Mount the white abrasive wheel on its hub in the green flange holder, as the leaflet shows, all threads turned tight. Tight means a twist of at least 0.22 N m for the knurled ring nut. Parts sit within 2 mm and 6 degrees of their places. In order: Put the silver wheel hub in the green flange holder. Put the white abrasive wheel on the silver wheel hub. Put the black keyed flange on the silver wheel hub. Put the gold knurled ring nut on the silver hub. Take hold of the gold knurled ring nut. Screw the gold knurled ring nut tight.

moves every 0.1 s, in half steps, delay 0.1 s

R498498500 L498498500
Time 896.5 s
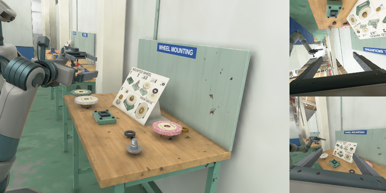C516 R443538453523507597595518476128e395611386 L416547593566507425575501566128e318601673

B498498501
B494493504
B488486508
B481479512
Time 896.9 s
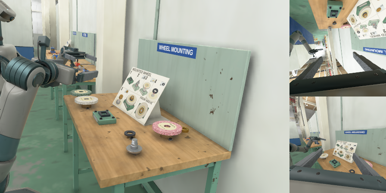C516 R443538452521507597596519478128e395611384 L414547591566507426575502567128e315601669

B475472516
B470466519
B466461522
R499500498 B463456525
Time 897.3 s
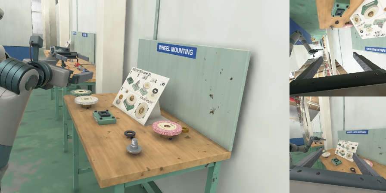C516 R440538441516507598597518483128e396611371 L403547578570507429571501571128e300601651

B460452527
B457449529
B455448530
L496498499 B455447530
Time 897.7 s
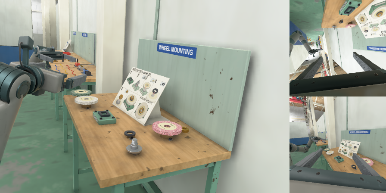C516 R437538424507507599598519491128e400611351 L388547558576507436564501576128e280601623

B455447530
B456448529
B457451528
B460454526
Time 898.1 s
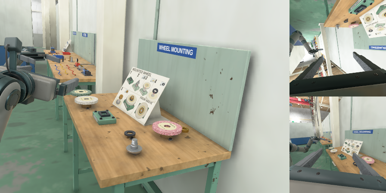C516 R435538407499507600598519500128e405611331 L375547536582507443557501582128e262601591

B464458524
B468463521
B473468518
B478474515
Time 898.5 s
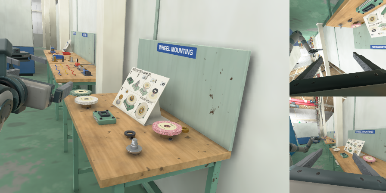C516 R435538394492507599598519506128e410611317 L367547519585507448552501585128e250601567

B483481511
B489489507
hold
hold
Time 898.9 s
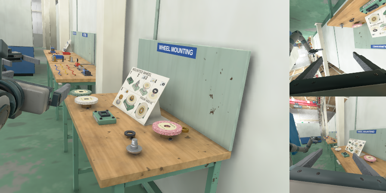C516 R435538390490507599598519509128e412611312 L364547513586507450550501587128e246601558

hold
hold
hold
hold
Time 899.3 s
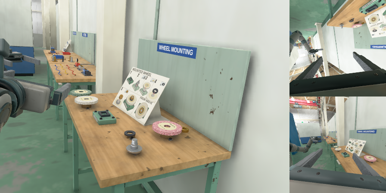C516 R435538391490507599598519509128e411611312 L364547514586507450550501587128e246601559

hold
hold
R508518510496504499500 L500510514508498498460
R520540518491508499500 L503522528517494496460
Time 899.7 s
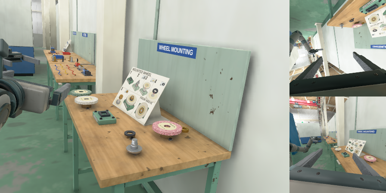C516 R436539391490507599598519508128e411612312 L364547514586507450550500587128e246601558

R535570530485514497500 L508540550528490494460
R548592541481520497500 L513554568536488492460
R555610548476522496500 L515564579542486491460
R558618550474524495500 L515566584546486492460
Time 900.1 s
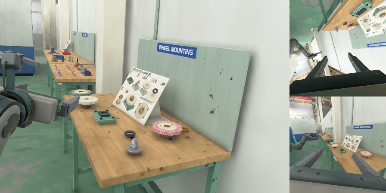C516 R443552397500517599598518497128e408615313 L366555524589512457545483588056e243604556

R560620551474526495500 L515568586546484492482
R561620549473526497500 L514568588548484493500
R561620549473526497500 L514566588546484492500
R562620548473526497500 L514566588547484490500
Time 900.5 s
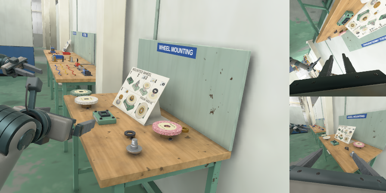C516 R453572405513530594597515482128e404620313 L369566538593517468536459584038e240607553

R561620549474526495500 L515566586547484490500
R562620548474526495500 L515566586549484491500
R562620548474526495500 L515566586548484493500
R562618548474526495500 L514566588546484492500
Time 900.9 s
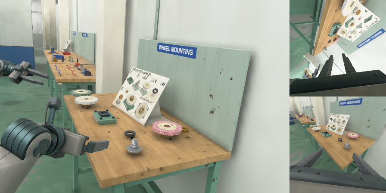C516 R463591413526543586594509467128e402622314 L372576552596518481526436572038e238612550

R559616545474524495500 L514564588546484492500
R557608542476524496500e510520535 L514564588546484492500
R545588534481520497500 L515562586546484492500
R534566525485516497500 L515564586546484492500
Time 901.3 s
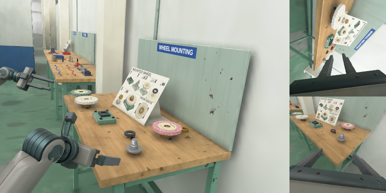C516 R472609420537553576589502455128e403625319 L375587566598516493517419556038e239617546

R522538514 L514562588547484490500
R510520507 L513562587547484490500
L513562587549482491500
L514562585548482493500
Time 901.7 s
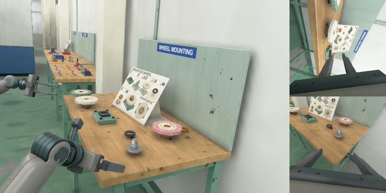C516 R475614422541556572587500451128e403626321 L378597580599511505509406534038e241623542

L514560585546482492500
L517562585546484492500
L530564579540486493500
L544566569533488493500
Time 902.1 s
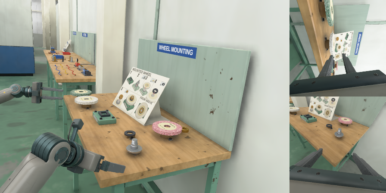C516 R475614422541556572587500451128e403626321 L381607594599503515502400510038e247629538

L552556548522492495500
L549544527
L535524513
L517512504
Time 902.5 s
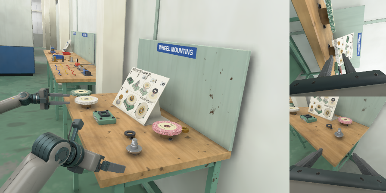C516 R475614422541556572587500451128e403626321 L389615600598500518500400500038e258634535

hold
hold
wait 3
R498496499 L498496499
R497496498 L497494498
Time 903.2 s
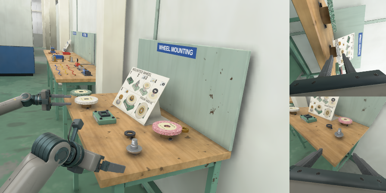C516 R475614422541556572587500451128e403626321 L390616600598500519500400500038e259634535

hold
hold
L498498499
hold
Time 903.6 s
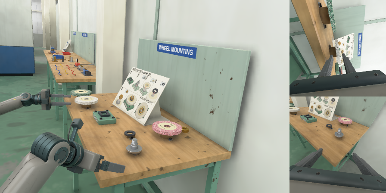C516 R475614422541556572587500451128e403626321 L389616600598500519500400500038e259634535

hold
R509494515496494502460
R520492532492486502460
R539486554486478503460
R548484569483470504476
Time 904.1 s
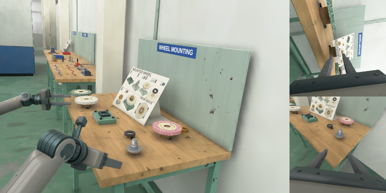C516 R478613427536559573590499456071e410622323 L389616600598500519500400500038e259634535

R557480580481464504500e617428581
R560478584480462506500e614428603
R563476586480460506500e610428621
R563476586480460506500e601428635
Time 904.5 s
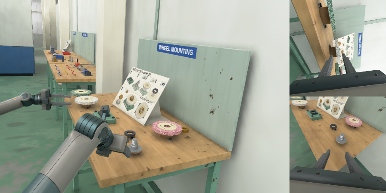C516 R488611440519568571597499476063e428611337 L390616600598500519500400500038e259634535

R561476585480462506500
R556478579481464504500
R541486565484472502500
R525496550490480501500
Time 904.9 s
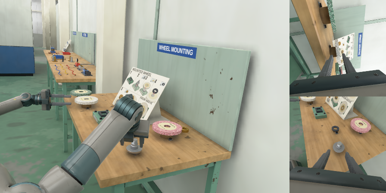C516 R498608453502575566600500496063e442599358 L390616600598500519500400500038e259634535

R512502529
R505502515
hold
hold
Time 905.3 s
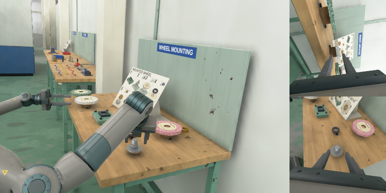C516 R499609457499577564600501501063e444597363 L390616600598500519500400500038e258634535

hold
hold
R495512516
R490526530498500499500
R488536540
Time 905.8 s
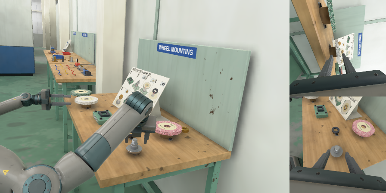C516 R499610459499577564600500501063e443598365 L389616600598500519500400500038e258634535

R491538539
R494536534
R496532528501500498500
R497522519
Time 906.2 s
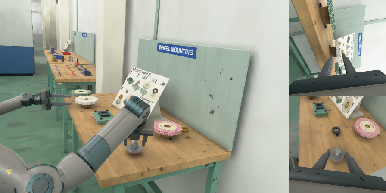C516 R498617465500577563600500501063e442600368 L390616600598500519500400500038e259634535

R498512511
hold
hold
hold
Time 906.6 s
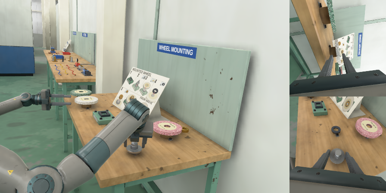C516 R498618466500577564600500501063e442601369 L390616600598500519500400500038e258634535

R498498499500500500460
R498496499500500500460
R498496499500500500460
R498496499500500500490
R498496499500500500490
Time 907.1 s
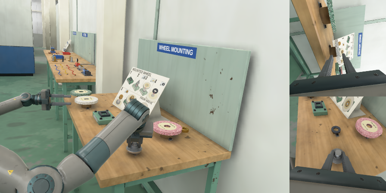C516 R498618466500577564600500501030e442601369 L390616600598500519500400500038e258634535

R498496499500500500490
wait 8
R494474506500502500500
R490450515
R484416528501504498500e513474535
R475394539501508498500
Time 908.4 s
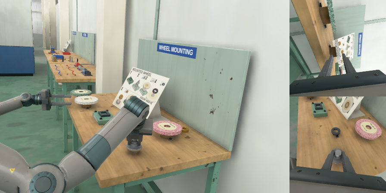C516 R497613468500578563600500500030e443599371 L390616600598500519500400500038e258634535

R464396560503512499500
R453416579502514501500
R445446600502518501500
R440470611503520499500
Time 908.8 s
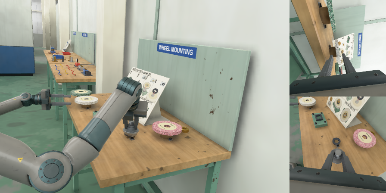C516 R491600480505577563600500492030e445595380 L390616600598500519500400500038e258634535

R435484618503520499500e483512592
R433490618503520499500e477514597
R433494618503520499500
R434492617503522499500
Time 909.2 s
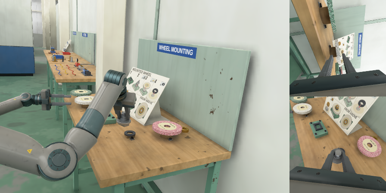C516 R481599499513577562598500480030e442597395 L390616600598500519500400500038e258634535

R434494617500522500500
R435492618502522501500
R435494618502520501500e460494610
R435494618503520499500
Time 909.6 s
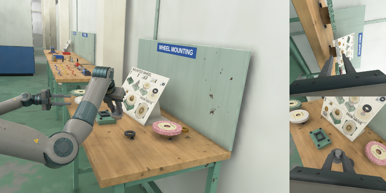C516 R471599518520577560595500469030e437596411 L389616601598500519500400500038e258634535

R434494617501520498500
R434492617501522498500
R433492614501522498500
R434494612503520499500e457456596
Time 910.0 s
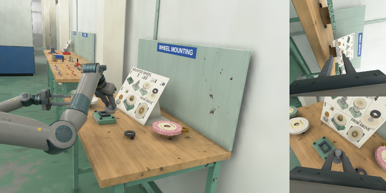C516 R461599538527577558590500457030e430593429 L389616601598500519500400500038e258634535

R442496601503518499500e470446576
R453498584503516499500e476446563
R468508556e480468542
R479518532500506500500e488482523
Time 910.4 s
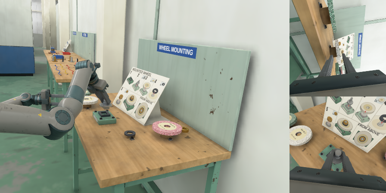C516 R453599553533577555586500449030e425586440 L389616601598500519500400500038e258634535

R490528512500504500500e498492506
R496528502e506496494
R499518497
R501508496
